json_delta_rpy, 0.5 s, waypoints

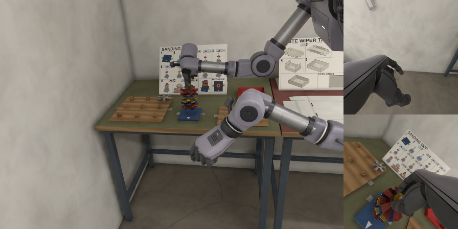R 582 -302 949, 0 0 -100, 22 -98 0, 24, tips 22 27 124, 22 65 125, 5 67 126, -12 43 56, -28 41 51. L 421 295 960, 14 -33 -93, -85 -52 6, 36, tips 15 -11 124, 24 -82 126, 5 -43 74, -11 -40 66, -27 -38 59. Base. Camera 321 984 1494, 24 -85 -47, -97 -22 -10

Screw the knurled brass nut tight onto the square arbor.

{"right": {"position": {"x": 0.1, "y": -0.1, "z": 2.0}, "rotation": {"roll": 0.0, "pitch": 0.0, "yaw": 0.2}, "grip": 0.34, "thumb": {"thumb_x": -1.7, "thumb_y": -5.8, "thumb_z": -0.3}, "index": {"index_x": 0.6, "index_y": 6.0, "index_z": -0.1}, "middle": {"middle_x": 0.0, "middle_y": 5.6, "middle_z": -0.7}, "ring": {"ring_x": 0.1, "ring_y": -0.5, "ring_z": 1.5}, "little": {"little_x": 0.1, "little_y": -0.5, "little_z": 1.0}}, "left": {"position": {"x": -0.1, "y": 0.0, "z": 0.0}, "thumb": {"thumb_x": -0.3, "thumb_y": 0.5, "thumb_z": 0.0}, "index": {"index_x": -0.2, "index_y": -0.5, "index_z": 0.0}, "middle": {"middle_x": 0.0, "middle_y": -0.6, "middle_z": -0.6}, "ring": {"ring_x": 0.0, "ring_y": 0.0, "ring_z": 0.1}, "little": {"little_x": -0.3, "little_y": 0.1, "little_z": 0.1}}}
